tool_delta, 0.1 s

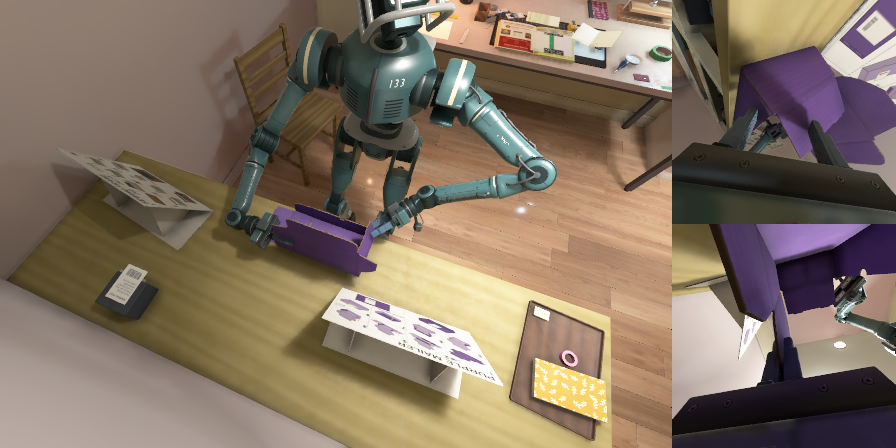R -159 887 393, 92 -3 -38, 38 0 92, 3. L 110 920 445, -85 37 -39, 0 -72 -69, 71. Base. Camera 1007, -2 89 45, 100 2 0

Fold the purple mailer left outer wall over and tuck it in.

R503500500500502500498 L495498507520497513495 B500500500
